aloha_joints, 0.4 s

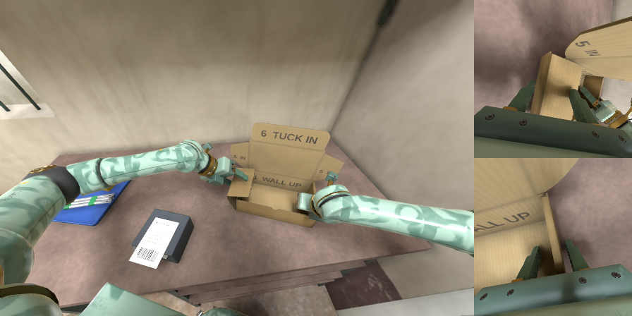R joints 81 38 -102 114 62 -86 114, 496 -140 876, 52 1 -86, 1 -100 0, 46. L joints 60 51 -69 113 83 -55 78, 493 120 930, 35 -59 -73, 1 -78 63, 65. Torso joints 335. Base. Head 15 43. Camera 145 23 1377, 70 19 -68, 27 -96 0
[1.043, 0.896, -1.198, 1.964, 1.454, -0.964, 1.364, 0.59, 1.413, 0.659, -1.784, 1.988, 1.075, -1.495, 1.982, 0.42, 0.335, 0.000, 0.000, 0.000, 0.270, 0.751]

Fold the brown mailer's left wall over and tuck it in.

[1.066, 0.816, -1.211, 1.954, 1.410, -1.009, 1.446, 0.59, 1.397, 0.661, -1.788, 1.978, 1.031, -1.475, 1.984, 0.42, 0.334, 0.000, 0.000, 0.000, 0.271, 0.751]
